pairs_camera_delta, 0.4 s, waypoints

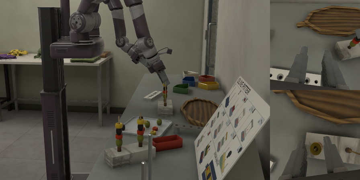R 154 -41 1621, 47 83 31, 22 23 -95, 32. L 94 -132 1794, 75 64 -20, -42 22 -88, 28. Base. Camera 1347, 0 -97 -24

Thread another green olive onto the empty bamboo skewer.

R: position x=-40 y=-12 z=-34 rotation rx=-0.3 ry=+0.4 rz=+0.5 | L: position x=+0 y=+0 z=+0 rotation rx=+0.2 ry=+0.5 rz=+0.5 | base forward=+0 left=+0 turn_left=+0.0
